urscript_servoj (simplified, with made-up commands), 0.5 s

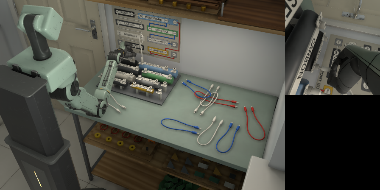R joints -12 30 86 -4 -42 -65, 866 123 129, 79 -44 -43, 53 84 11, 0, tips 23 47 129, 25 63 131, 8 55 75, -13 52 68. Torso joints 557. Base. Camera -627 -809 1249, 65 39 -65, 48 -88 -4
servoj([-0.2084, 0.5202, 1.5017, -0.0724, -0.7350, -1.1361])
rq_move(255)
set_thumb([0.023, 0.047, 0.129])
set_index([0.025, 0.063, 0.131])
set_middle([0.008, 0.055, 0.075])
set_ring([-0.013, 0.052, 0.068])
set_torso([0.557])
set_base([0.000, 0.000, 0.0000])

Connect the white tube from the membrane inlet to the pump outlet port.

servoj([-0.2082, 0.5079, 1.4596, -0.0764, -0.6848, -1.1280])
set_thumb([0.026, 0.070, 0.114])
set_index([0.030, 0.041, 0.115])
set_ring([-0.014, 0.052, 0.067])
set_base([0.000, 0.000, 0.0001])
